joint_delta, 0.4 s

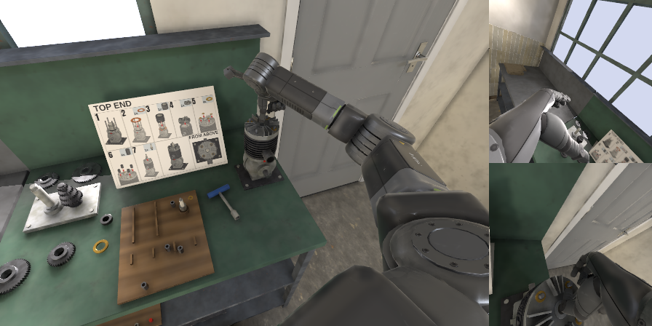R joints 61 51 -50 80 33 -95 75, 556 -466 1032, 0 0 -100, 50 -87 0, 13, tips 17 27 106, 17 67 108, 7 44 70, -10 39 60, -22 41 55. L joints 75 118 -16 132 103 -64 107, 281 351 1432, 71 -55 -43, -63 -78 -3, 96, tips 15 12 123, 21 -106 124, 4 -106 125, -13 -107 122, -28 -104 102. Torso joints 379. Base. Head -34 45. Camera 58 -45 1473, 58 -39 -71, -55 -83 0

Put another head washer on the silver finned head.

R538504491503516475488501t500499500i500501500m500500504r500501505l500500503 L499500501500500499500500 B500500500 E500500
